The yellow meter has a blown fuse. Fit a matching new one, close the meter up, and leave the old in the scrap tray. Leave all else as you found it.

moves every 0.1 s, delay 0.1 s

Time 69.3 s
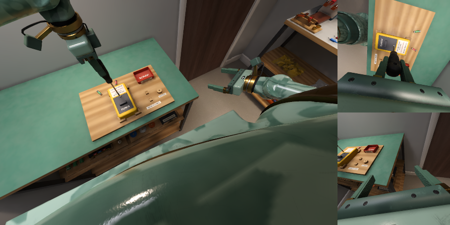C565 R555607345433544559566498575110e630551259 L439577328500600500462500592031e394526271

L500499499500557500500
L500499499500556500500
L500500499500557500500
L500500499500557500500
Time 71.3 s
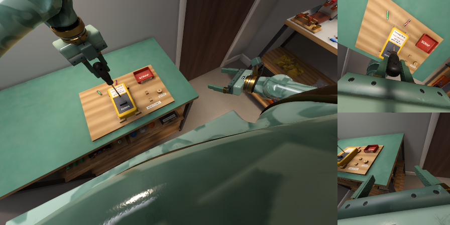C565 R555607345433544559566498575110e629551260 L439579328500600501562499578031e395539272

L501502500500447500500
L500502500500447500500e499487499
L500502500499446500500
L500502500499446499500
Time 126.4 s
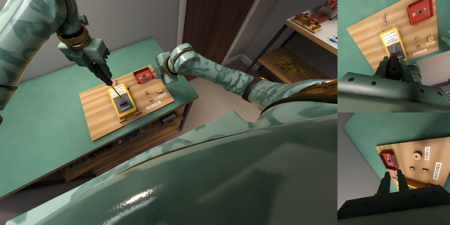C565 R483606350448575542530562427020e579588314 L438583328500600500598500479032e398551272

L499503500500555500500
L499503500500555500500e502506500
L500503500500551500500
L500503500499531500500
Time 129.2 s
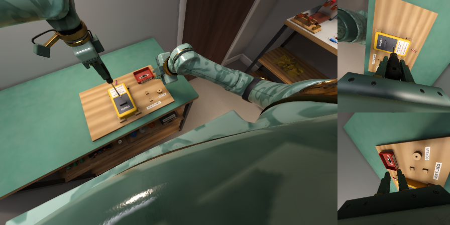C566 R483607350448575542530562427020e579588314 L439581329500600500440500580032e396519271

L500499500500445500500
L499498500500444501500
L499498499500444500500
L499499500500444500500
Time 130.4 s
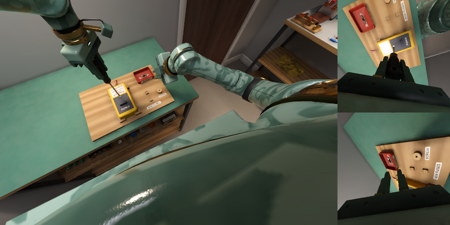C566 R483606350449575542530562427020e579588314 L438581328500600500503500400032e405501270

L500499499501489501500
hold
hold
L501501500499500499500
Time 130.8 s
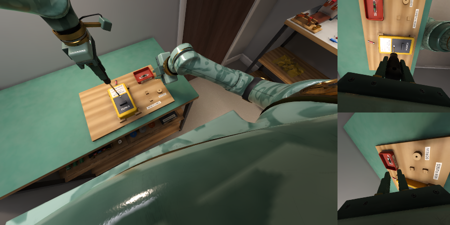C565 R483606350449575542530562427020e579588314 L438581328500600500532501405032e407498270

L501504500
L500506500
L500506499500504500500
L501504499500524500500
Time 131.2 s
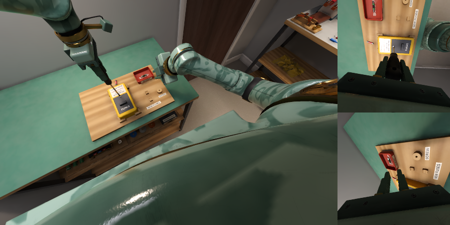C566 R483606350449575542530562427020e579588314 L438583328500600499532499405032e407499270

L501502500500545499500
L500502500500554499500
L500502500500556498500
L500502500500557499500
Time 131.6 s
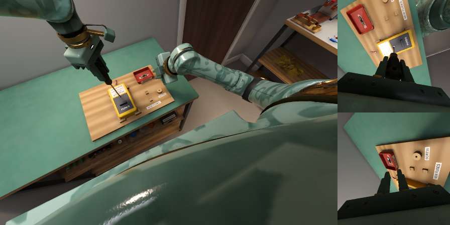C566 R483606350448575542530562427020e579588314 L438583329500600500478500402032e403505271

L501502500500557499500
L501502500500556499500
L501502500499556499500
L501502500500556499500
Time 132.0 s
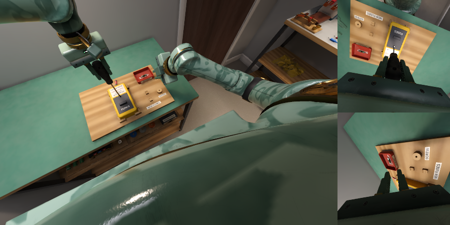C565 R483606350448575542530562427020e579588314 L438583329500600500412500453032e398513271

L501502499500555499500
L501502499500556499500
L501502499499556499500
L501502499499557499500
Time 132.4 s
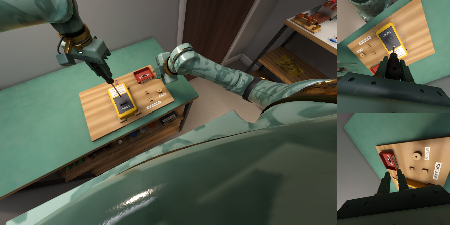C565 R483606350448575542530562427020e579588314 L439583329500600500406500534032e396521271

L501502499500557499500
L500502498500556498500
L500502498500556499500
L501502498500556499500
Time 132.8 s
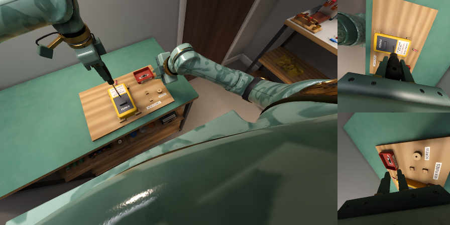C565 R483606350448575542530562427020e579588314 L439583329500600500463500593032e395529272

L500502499500555499500
L500502499500557499500
L500502498500557499500
L500502498500557499500
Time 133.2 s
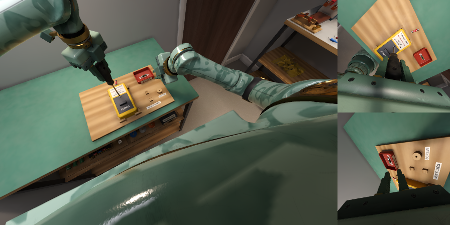C565 R483606350448575542530562427020e579588314 L439583328500600500545500589032e395537272

L500502499500556499500
L500502499500556499500
L500502499500556499500
L500502499500557499500e507522501
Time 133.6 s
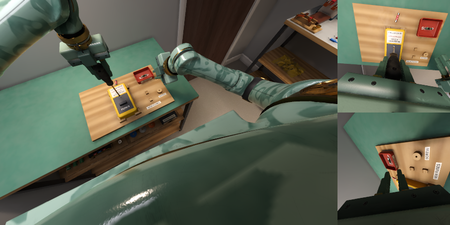C565 R483606350448575542530562427020e579588314 L439583328500600500597500525032e396544272

L499502499500557499500
L499502500500555499500e504514499
L500502500500557499500e502506500
L500502500500556499500
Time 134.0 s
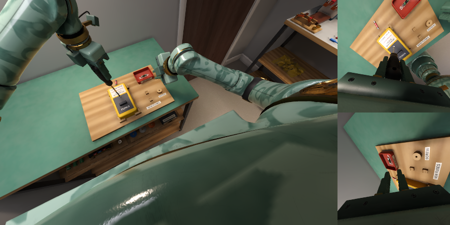C565 R483606350448575542530562427020e579588314 L438584328500600500583500444032e398551272

L500502500500552499500
L500502500500532499500
L501502499500512499500
hold
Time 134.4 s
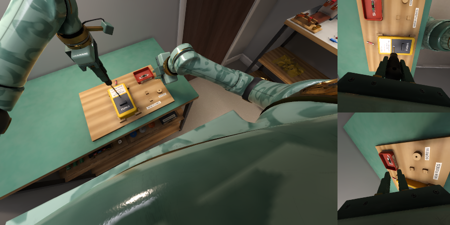C565 R483606350448575542530562427020e579588314 L438583328500600500528500404032e399554272

hold
L501496500
L501492500499497499500
L501492499500477500500
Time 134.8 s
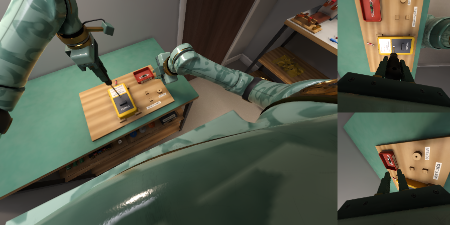C566 R483606350449575542530562427020e579588314 L438583328500600500526500403032e400553272

L500496498500456500500
L500499499500446500500
L500499499500445500500
L501499499500445501500
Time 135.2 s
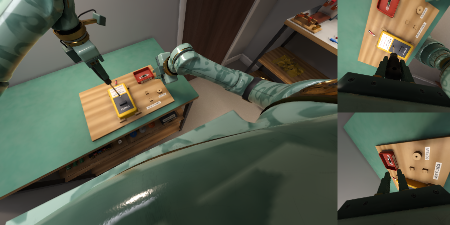C565 R483606350448575542530562427020e579588314 L438581328501600500573499432032e397546272

L501499499500445501500e497484500
L501499499500445500500
L501499500500445500500
L500499500499445500500
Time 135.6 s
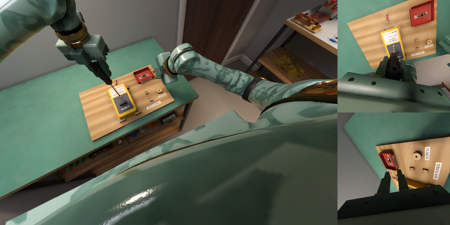C566 R483606350448575542530562427020e579588314 L439581328501600500600499510032e395539271

L501499500499444500500
L501499500500445501500
L501499500500445501500
L501499500500445500500
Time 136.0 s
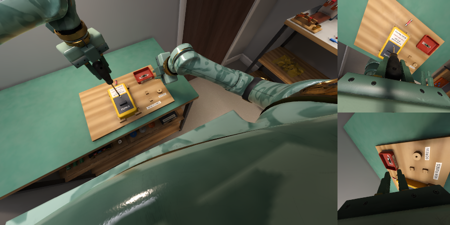C566 R483606350448575542530562427020e579588314 L439581328500600500559500581032e394531271

L500499500500445500500
L500499500500445500500
L500499500499445500500
L500499500499444500500
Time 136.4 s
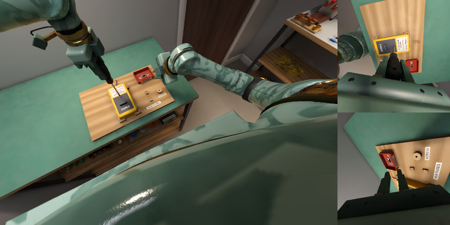C566 R483606350448575542530562427020e579588314 L439581328501600500479500598032e395523271

L500499501500444501500
L500499500500446501500
L499498500500445500500
L499498500500445500500
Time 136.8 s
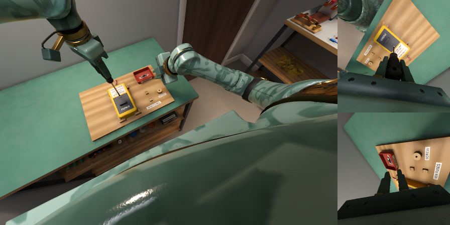C566 R483606350448575542530562427020e579588314 L439582329500600500413500549032e397515271

L499499500500445500500
L499499499500444500500
L499499499499445500500
L500499499499445500500e507489500
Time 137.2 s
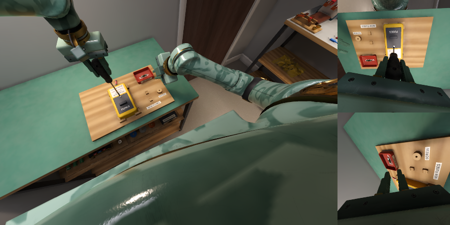C566 R483606350448575542530562427020e579588314 L438581329501600500406501466032e400507270

L500499499500445501500e503494499
L499499499500444501500e500498499
L499500498500445500500
L500500498500445500500
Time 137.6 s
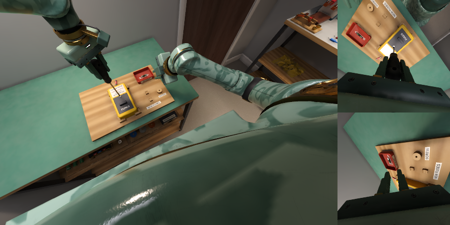C566 R483606350448575542530562427020e579588314 L438581329500600500463500407032e402504270

L501499499500448501500
L501498499500468501500
L500499499500490500500
hold
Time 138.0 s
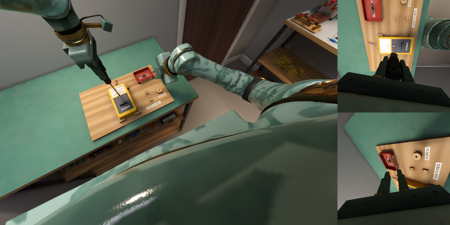C566 R483607350448575542530562427020e579588314 L438581328500600500530500405032e406498270

L500499500500500500500
L501499500
L501501499
L500504499
